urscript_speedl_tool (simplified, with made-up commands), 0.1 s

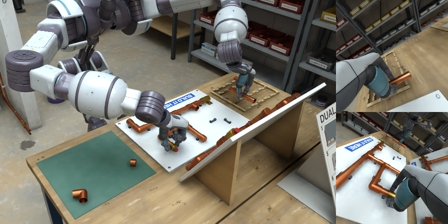R 50 772 897, 0 100 0, 82 0 57, 13, tips 22 34 153, 24 79 155, 9 56 79. L 366 727 1217, 1 100 -2, -72 0 -69, 6, tips 22 -39 153, 24 -75 155, 9 -55 79. Base. Camera 1607, 2 57 82, 100 -4 0

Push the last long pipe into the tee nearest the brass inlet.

right: speedl(in_tool([0.001, 0.000, -0.052, 0.00, 0.00, 0.00]), a=5)
right: rq_move(224)
right: set_thumb([-0.001, -0.020, 0.001])
right: set_index([-0.004, 0.016, 0.001])
right: set_middle([0.000, 0.000, 0.000])
left: speedl(in_tool([-0.027, 0.214, -0.030, -0.01, 0.13, 0.00]), a=5)
left: rq_move(255)
left: set_thumb([0.000, 0.000, 0.000])
left: set_index([0.000, 0.000, 0.000])
left: set_middle([0.000, 0.000, 0.000])
set_base([0.000, 0.000, 0.00])
